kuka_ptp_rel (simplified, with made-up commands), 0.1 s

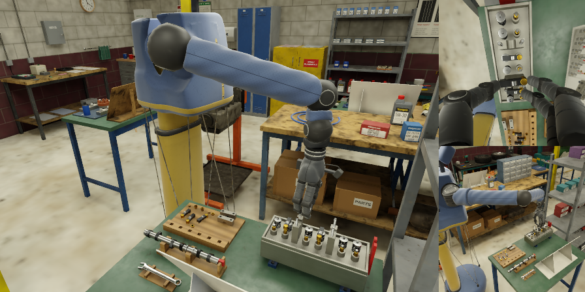R joints 98 41 -115 86 -71 8 -138, 851 -345 214, -1 1 -100, 5 -100 -1, 46, tips 0 -34 176, 15 39 178, -15 29 177. Torso joints 889. Camera 1124 -1099 763, -59 70 -41, 77 64 -2

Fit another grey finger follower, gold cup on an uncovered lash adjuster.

PTP_REL {A1 -0.62, A2 -2.41, A3 -0.03, A4 -4.55, A5 0.02, A6 1.31, A7 -1.50}
GRIP(31.0)
SET_torso({t1 1.1})
